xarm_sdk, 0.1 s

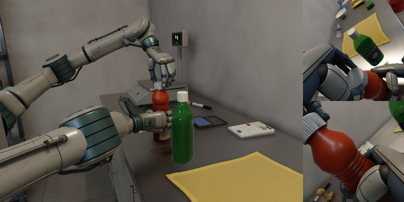R 601 328 100, 60 80 -12, 80 -60 1, 34, tips 16 20 120, 20 73 122, 4 65 121, -13 70 119, -28 89 104. L 581 307 220, 1 0 -100, -39 92 0, 35, tips 15 -24 121, 22 -75 123, 3 -73 123, -12 -68 120, -28 -71 108. Camera 331 -469 374, 26 93 -26, 96 -28 -5
right.set_servo_cartesian([601.5, 328.1, 100.1, 176.6, -83.4, 56.6])
right.set_gripper_position(308)
right.move_thumb(15.6, 20.5, 120.3)
right.move_index(20.4, 72.9, 122.2)
right.move_middle(3.8, 65.4, 121.2)
right.move_ring(-12.6, 70.1, 118.6)
right.move_little(-28.0, 88.6, 104.4)
left.set_servo_cartesian([580.8, 306.5, 220.3, -179.8, 0.3, -157.1])
left.set_gripper_position(318)
left.move_thumb(15.4, -24.2, 121.4)
left.move_index(21.9, -74.6, 123.1)
left.move_middle(3.3, -73.4, 122.9)
left.move_ring(-12.4, -68.5, 119.5)
left.move_little(-27.7, -70.6, 107.6)

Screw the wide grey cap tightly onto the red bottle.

right.set_servo_cartesian([602.6, 327.2, 99.5, 178.5, -83.5, 54.8])
right.set_gripper_position(172)
right.move_thumb(15.2, 42.3, 115.8)
right.move_index(20.0, 63.3, 121.0)
right.move_middle(4.3, 57.7, 118.5)
right.move_ring(-11.8, 63.4, 117.5)
right.move_little(-28.0, 88.2, 104.8)
left.set_servo_cartesian([581.4, 305.8, 220.3, -179.8, 0.3, -179.1])
left.set_gripper_position(186)
left.move_thumb(18.4, -52.9, 110.7)
left.move_index(20.8, -54.3, 119.0)
left.move_middle(4.5, -64.0, 120.0)
left.move_ring(-12.4, -68.4, 119.5)
left.move_little(-27.8, -70.5, 107.6)
